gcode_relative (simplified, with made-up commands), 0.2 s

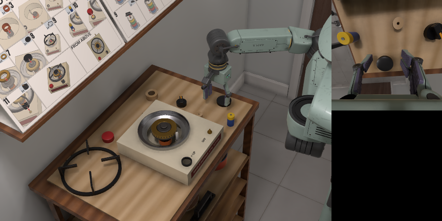R 584 -164 61, 0 1 -100, 98 -18 0, 72. Base. Camera 118 968 1172, 38 -62 -69, -88 -47 -7

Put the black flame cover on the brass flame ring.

G91 G1 X-9.0 Y-23.9 Z-8.5 A0.0 B0.0 C2.2 S72.3
